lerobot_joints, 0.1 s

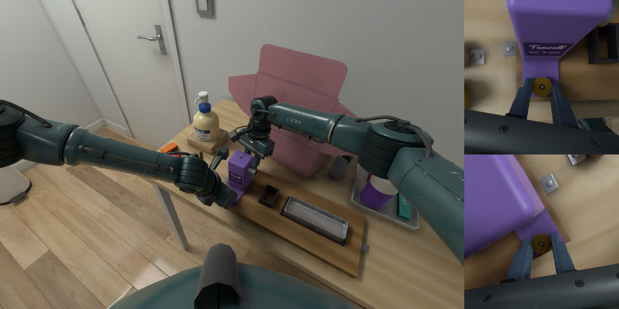R joints 76 15 -89 53 -88 80 -91, 558 -85 43, -13 15 -98, 78 62 -1, 27. L joints 89 22 -119 107 53 -44 -122, 443 -6 44, 33 -35 -88, -73 -69 0, 27. Torso joints 385. Base. Head -3 44. Camera 111 -4 536, 71 -4 -70, -5 -100 0
{"right_j1.pos": 75.5, "right_j2.pos": 14.6, "right_j3.pos": -88.9, "right_j4.pos": 53.4, "right_j5.pos": -88.4, "right_j6.pos": 80.3, "right_j7.pos": -90.8, "right_grip.pos": 25, "left_j1.pos": 89.4, "left_j2.pos": 22.1, "left_j3.pos": -118.7, "left_j4.pos": 107.1, "left_j5.pos": 52.8, "left_j6.pos": -43.6, "left_j7.pos": -122.2, "left_grip.pos": 25, "t1.pos": 384.8, "forward.pos": 0.0, "left.pos": 0.0, "turn_left.pos": 0.0, "pan.pos": -2.8, "tilt.pos": 44.3}

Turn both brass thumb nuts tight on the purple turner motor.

{"right_j1.pos": 75.1, "right_j2.pos": 16.7, "right_j3.pos": -88.7, "right_j4.pos": 57.1, "right_j5.pos": -89.2, "right_j6.pos": 77.5, "right_j7.pos": -76.0, "right_grip.pos": 39, "left_j1.pos": 93.0, "left_j2.pos": 22.1, "left_j3.pos": -123.1, "left_j4.pos": 104.7, "left_j5.pos": 63.2, "left_j6.pos": -33.4, "left_j7.pos": -140.8, "left_grip.pos": 38, "t1.pos": 384.5, "forward.pos": 0.0, "left.pos": -0.1, "turn_left.pos": 0.0, "pan.pos": -2.8, "tilt.pos": 44.3}
